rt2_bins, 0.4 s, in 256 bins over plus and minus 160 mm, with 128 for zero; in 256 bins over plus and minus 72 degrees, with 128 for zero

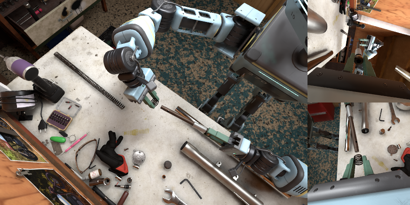R 542 -333 173, -9 55 -83, 99 17 0, 23. L 503 -109 152, 17 -98 5, -1 5 100, 25. Camera 742 -214 779, -31 -18 -94, -61 79 5

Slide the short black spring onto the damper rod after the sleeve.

0 126 135 125 130 128 128 255 128 128 128 128 128 128 255
